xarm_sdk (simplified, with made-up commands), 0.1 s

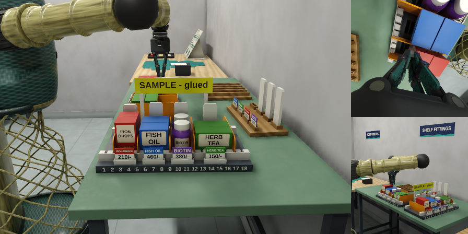R 622 -166 140, 0 1 -100, -95 32 0, 8. Base. Camera 222 -1395 384, 33 88 -33, 93 -36 -1
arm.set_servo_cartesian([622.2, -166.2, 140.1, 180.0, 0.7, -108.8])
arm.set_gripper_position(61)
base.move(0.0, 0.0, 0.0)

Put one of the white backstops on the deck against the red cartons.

arm.set_servo_cartesian([622.3, -166.7, 139.8, 180.0, 0.2, -108.8])
arm.set_gripper_position(145)
